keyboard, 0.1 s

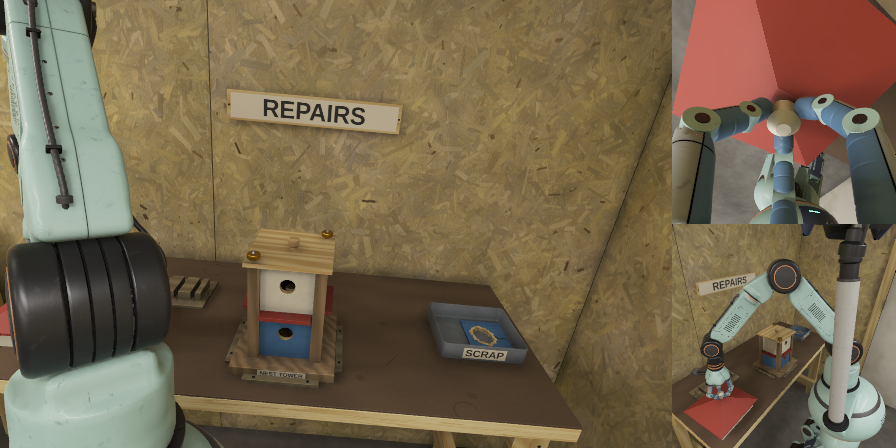R -536 445 716, 0 100 1, 100 0 3, 21, tips 0 -19 146, 16 9 146, -16 9 146. Base. Camera 610, 3 37 93, 100 -9 0

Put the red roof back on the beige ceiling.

> d6 r25 q4 x15 index -1 0 -1 middle 1 -1 -1
